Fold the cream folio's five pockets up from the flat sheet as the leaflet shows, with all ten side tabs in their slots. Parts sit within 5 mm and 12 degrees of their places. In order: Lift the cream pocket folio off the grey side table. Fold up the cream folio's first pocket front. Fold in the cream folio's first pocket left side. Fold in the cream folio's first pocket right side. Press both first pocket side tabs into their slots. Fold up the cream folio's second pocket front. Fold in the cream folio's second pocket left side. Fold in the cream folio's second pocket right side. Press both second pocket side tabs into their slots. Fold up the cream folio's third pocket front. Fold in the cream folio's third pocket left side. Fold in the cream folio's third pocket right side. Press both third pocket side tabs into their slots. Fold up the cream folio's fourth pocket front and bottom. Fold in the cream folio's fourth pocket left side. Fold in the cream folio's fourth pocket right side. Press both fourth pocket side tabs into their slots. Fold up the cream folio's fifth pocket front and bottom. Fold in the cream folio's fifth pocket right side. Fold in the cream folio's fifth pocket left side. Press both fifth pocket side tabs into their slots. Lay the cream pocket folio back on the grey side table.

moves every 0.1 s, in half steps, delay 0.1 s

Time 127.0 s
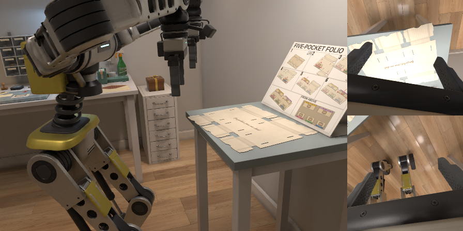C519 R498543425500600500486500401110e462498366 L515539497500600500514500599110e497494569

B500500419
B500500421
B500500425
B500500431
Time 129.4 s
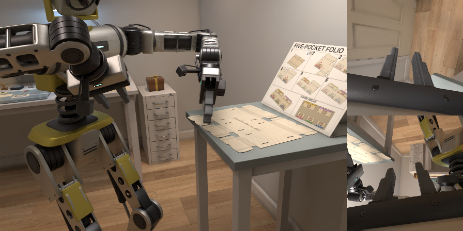C519 R464543407515565574402520501036e386511356 L518564424487559420491580560026e529523538

R525472506560550521500 L511498510459462543500
R528470502560548521500 L506494517465466543500
R531472498556546518500 L503490521469472544500
R531472496554542518500 L503488523471474544500
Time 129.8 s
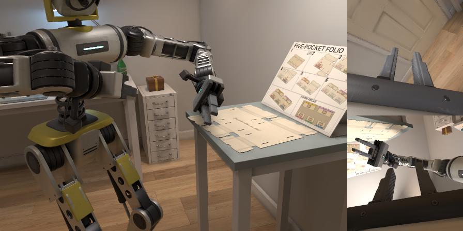C519 R470537408537534587409496541036e378517357 L520563426497532405453583529026e524535549

R535470495556542518500 L508486529472474551500
R539466496560544521500 L511484536473472561500
R544464502561546523500 L520484541474472565500
R549460507561546523500e492510503 L528490546478472568500
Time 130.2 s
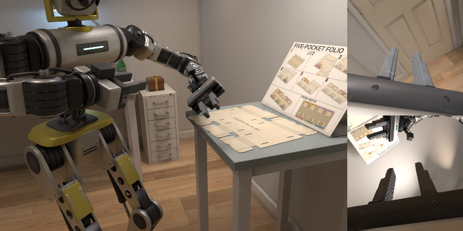C519 R477530407562505579429462559036e372520358 L521560433507513401420560502026e512549558

R553458514561544527500e504506499 L539498552482470570500
R556460518560540533500e521514495 L547504555484468570500
R554468520556536543500 L554512560488466569500
R548476519553532550500 L561518567492466570500e440524524
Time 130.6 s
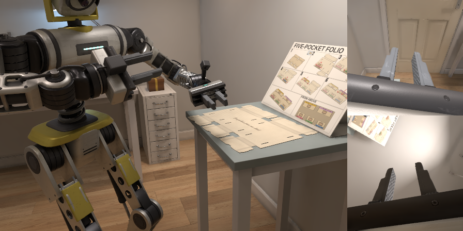C519 R489522410583492555459424551036e374522358 L530560444524509403403513477026e498559566

R540486516551528554500 L564528576494464568500e444516522
R535498511550526560500 L567536582494462566500e445516516
R525504510545524563500 L566542590496458566500e445516514
R513508510543520565500 L563544598498458566500e454510511
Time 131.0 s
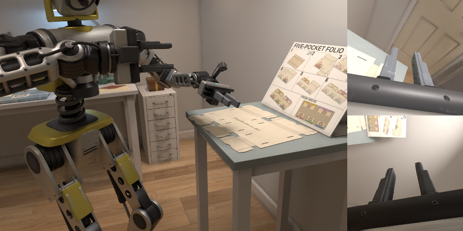C519 R497519414592511537504402521036e384524356 L544566461541522412418466453026e486563571

R501510510541520565500 L555546605500458567500e463502515
R491508509541520567500 L547548610501458565500e471494518
R478502513539520568500 L538548617503460565500
R467494517537522568500 L525544621502462567500
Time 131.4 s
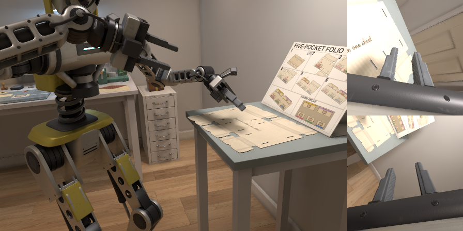C519 R496521416584544532550414488036e394516355 L555576483550545426461435434026e478563574

R454484522534522570500 L511532621500466569500
R442476524534522570500 L497518621498472570500
R427462528532522571500 L486500599495484562500
R417450530530520571500 L480486570493494547500
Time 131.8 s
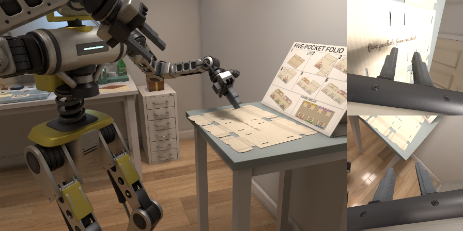C519 R486517421560572536579455459036e402505357 L556581509537567436512428431026e475557580

R436458523521514552500 L484484538494500529500
R470482512509506524500
R494498501
hold
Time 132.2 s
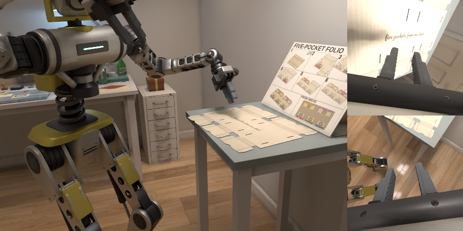C519 R475510425540582541584485448036e406498359 L553579516525571434525429434026e475553582

hold
hold
hold
R502502500
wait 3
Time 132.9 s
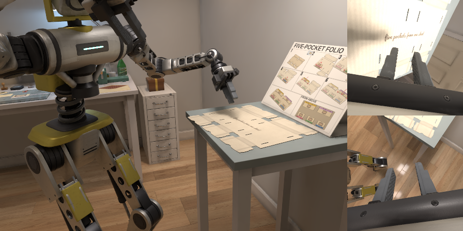C519 R476510425540582541584485448036e406498359 L553579516526571434525429434026e475553582

R477482507504504515500 L502532502
R460468514508506527500e501470508 L502562502
R468474512507504521500 L500566502500500502500
L500550500
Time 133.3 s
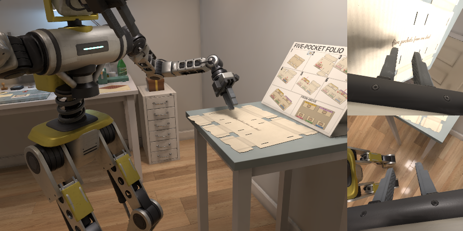C519 R470506426531585543584497446036e406495360 L554587516525571434525429434026e474555581

L500532500
L500518502
L494510515
L487510532502500500500
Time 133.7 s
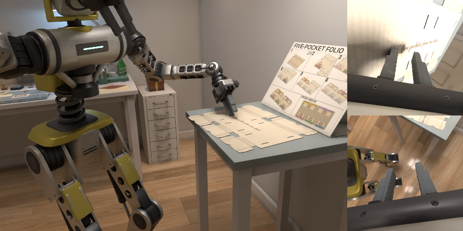C519 R470506426530585544584498446036e406494360 L554593516525570433525429434026e474557580

L476510557
L467510576
L463510586
L463510588
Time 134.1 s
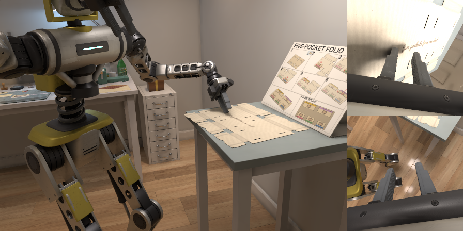C519 R470506426530585544584498446036e406494360 L549592528526570433525428435025e466557582

L464510584
L467510576
L476508555
L484504538500500502500
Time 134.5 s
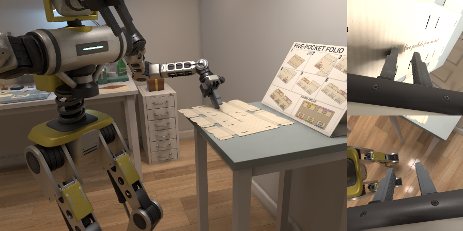C519 R470506426530585544584498446036e406494360 L542593543526570434525429434025e457556583

L487486536490500499500
L483470546479500493500
L480472554471498488500
L477486557469496487500
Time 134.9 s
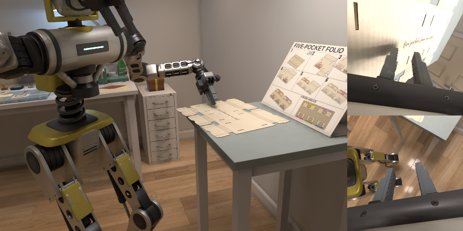C519 R470506426530585544584498446036e406494360 L539589552528562427522421442026e453557582

L477496559469494487500
L477500561469492487500
L477500561470492485500
L475502559470494485503
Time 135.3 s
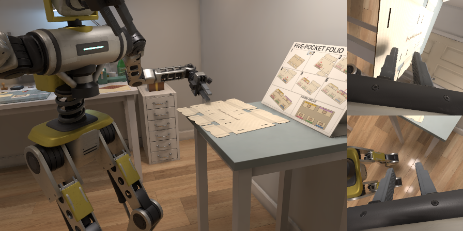C519 R470506426530585544584498446036e406494360 L534588565537541416517409463026e450561579

L481508550470492485500
L487518536470490485505
L491530523472488486500
L494536513474488486500
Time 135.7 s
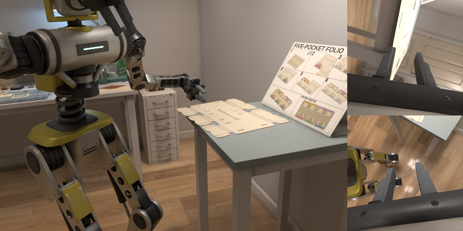C519 R470506426530585544584498446036e406494360 L531590575546517413508401485034e452564577

L497530508477488489500
L497522504485490492500
L498512502495494495500
L500504500498498498503
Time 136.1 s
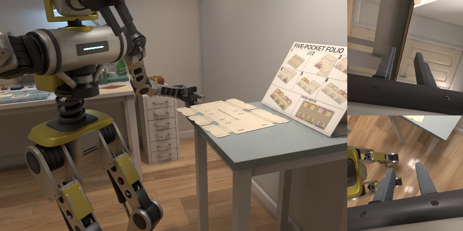C519 R470506426530585544584498446036e406494360 L530596576553500415501400500034e456569572

L502500500500498500500
hold
hold
hold
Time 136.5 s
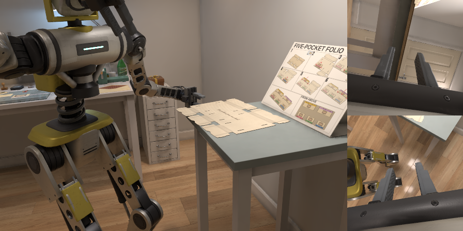C519 R470506426530585544584498446036e406494360 L530596576554500416500400500037e456570572

hold
L510500471500510500500
L523500443500518500500
L530500430500522500500
L528500433500522500500
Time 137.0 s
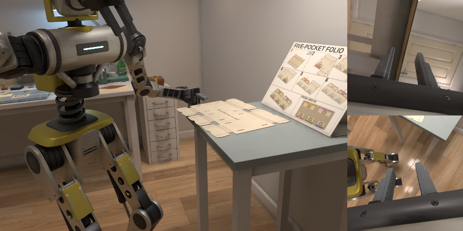C519 R470506426530585544584498446036e406494360 L533596568547500412500400500037e458570571

L520500448500518500500
L513500468500512500500
L506500485
hold
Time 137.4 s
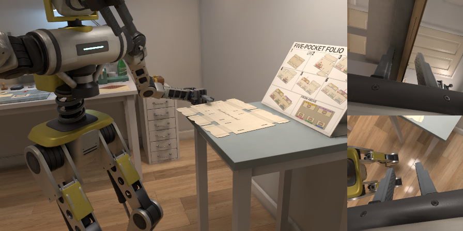C519 R470506426530585544584498446036e406494360 L537596559536500407500400500037e462572569

hold
hold
L500500500500500500463
hold
hold
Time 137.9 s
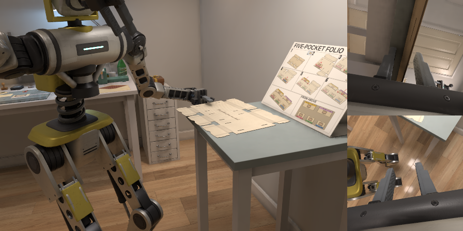C519 R470506426530585544584498446036e406494360 L537596559536500407500400500017e462572569

hold
hold
hold
L497458495e476502497
L494418489e456500500
